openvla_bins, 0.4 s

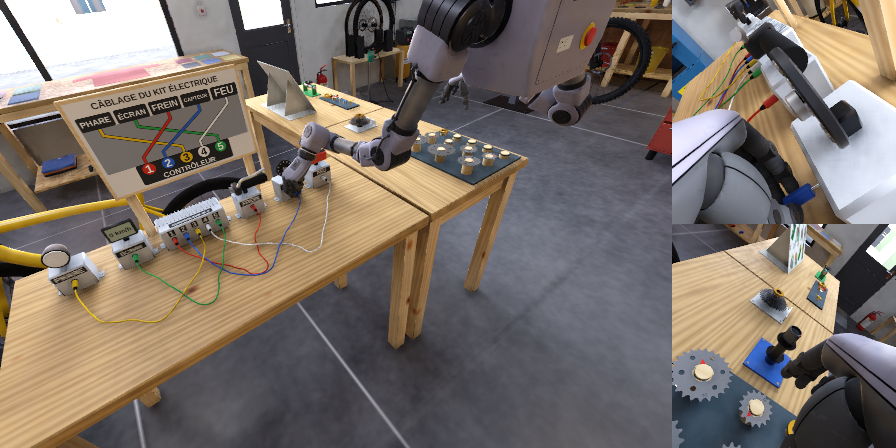R 486 -494 1271, 6 78 62, -57 -48 66, 96, tips 15 -12 123, 26 106 124, 5 106 125, -16 106 122, -40 102 103. L -149 -117 1146, 7 77 63, 81 -42 42, 7, tips 15 -36 124, 21 -58 125, 5 -56 124, -12 -43 56, -28 -40 51. Base. Camera 672, -7 -77 -63

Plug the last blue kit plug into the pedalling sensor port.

128 128 128 128 128 128 255 128 128 128 128 128 128 128 128 128 128 128 128 128 128 128 127 127 129 128 128 128 0 128 128 128 128 128 128 128 128 128 128 128 128 128 128 128 128 128 128
